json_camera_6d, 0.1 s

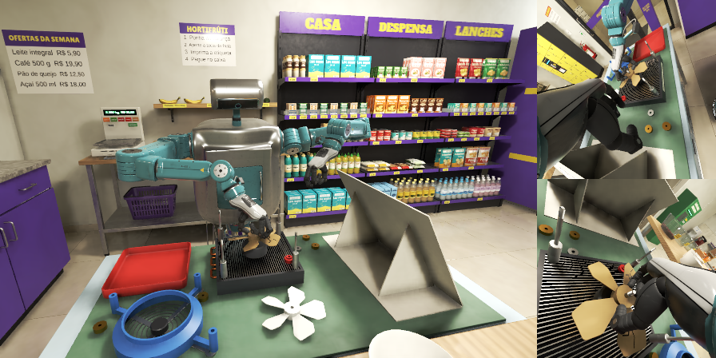R -41 179 825, 0 96 28, 84 15 -52, 24, tips 16 18 106, 17 70 107, 6 43 75. L 166 28 946, 0 96 28, 69 -21 70, 25, tips 17 -19 107, 17 -74 107, 6 -43 74. Base. Camera 1291, -1 -96 -28
{"right": {"position": [-0.041, 0.179, 0.825], "rotation": [0.537, -0.242, 0.808, 0.844, 0.149, -0.516], "gripper": 0.024, "thumb": [0.016, 0.018, 0.106], "index": [0.017, 0.070, 0.107], "middle": [0.006, 0.043, 0.075]}, "left": {"position": [0.166, 0.028, 0.946], "rotation": [-0.727, -0.192, 0.659, 0.686, -0.205, 0.698], "gripper": 0.025, "thumb": [0.017, -0.019, 0.107], "index": [0.017, -0.074, 0.107], "middle": [0.006, -0.043, 0.074]}, "base": [0.000, 0.000, 0.000]}

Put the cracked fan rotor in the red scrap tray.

{"right": {"position": [-0.041, 0.180, 0.825], "rotation": [0.536, -0.242, 0.809, 0.845, 0.149, -0.515], "gripper": 0.023, "thumb": [0.017, 0.018, 0.106], "index": [0.017, 0.070, 0.108], "middle": [0.006, 0.043, 0.075]}, "left": {"position": [0.166, 0.028, 0.946], "rotation": [-0.727, -0.192, 0.659, 0.686, -0.205, 0.698], "gripper": 0.025, "thumb": [0.017, -0.018, 0.107], "index": [0.017, -0.074, 0.107], "middle": [0.006, -0.043, 0.074]}, "base": [0.000, 0.000, 0.000]}
